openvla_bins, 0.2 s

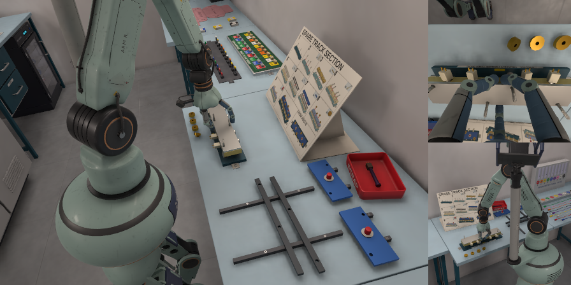R -4 -64 1058, 18 77 62, 31 -64 70, 44, tips 0 -11 147, 9 5 147, -60 34 148. Base. Camera 677, -13 -76 -63

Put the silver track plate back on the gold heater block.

126 128 126 128 128 128 78 128 128 127 128 128 128 128 128 128 128 128 128
